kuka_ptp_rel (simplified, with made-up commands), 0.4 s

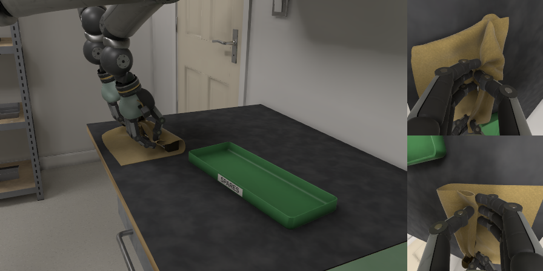R joints 100 27 -115 126 -71 -25 7, 470 -109 46, 36 1 -93, -93 2 -36, 6, tips 0 -10 144, 23 9 146, 0 13 147, -23 10 146. L joints 105 15 -118 122 -67 -22 14, 474 53 49, 38 -1 -93, 93 -1 38, 0, tips 0 7 145, 23 0 144, 0 -11 149, -23 -1 145. Torso joints 687. Base. Camera 111 -976 407, 48 80 -35, 86 -51 2

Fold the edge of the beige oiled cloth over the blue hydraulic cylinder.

R: PTP_REL {A1 2.08, A2 -0.68, A3 -0.47, A4 3.23, A5 -0.79, A6 0.75, A7 3.85}
R: GRIP(16.2)
R: SET_thumb({thumb_x 0.0, thumb_y 2.9, thumb_z 0.3})
R: SET_index({index_x 0.0, index_y -0.6, index_z 0.6})
R: SET_middle({middle_x 0.0, middle_y -3.2, middle_z 0.6})
R: SET_ring({ring_x 0.0, ring_y -3.1, ring_z 1.1})
L: PTP_REL {A1 -0.26, A2 -0.58, A3 -0.04, A4 1.85, A5 -0.82, A6 -0.97, A7 2.47}
L: GRIP(3.9)
L: SET_thumb({thumb_x 0.0, thumb_y 11.0, thumb_z 3.5})
L: SET_index({index_x 0.0, index_y -6.6, index_z 1.6})
L: SET_middle({middle_x 0.0, middle_y -7.4, middle_z 1.4})
L: SET_ring({ring_x 0.0, ring_y -6.0, ring_z 1.5})
